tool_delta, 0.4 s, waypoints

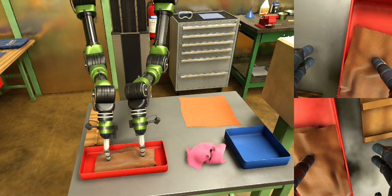R -183 672 673, -1 100 8, 0 -8 100, 99, tips 0 -59 145, 12 58 147, -12 57 147. L -52 672 689, -1 100 8, 13 8 -99, 99, tips 0 59 145, 12 -58 147, -12 -58 147. Base. Camera 1560, -2 54 84, 100 4 0

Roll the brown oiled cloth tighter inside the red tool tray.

R498490500500500500500t500500500i500500500m500500500 L500514499500500500501t500501500i500500500m500500500 B500500500
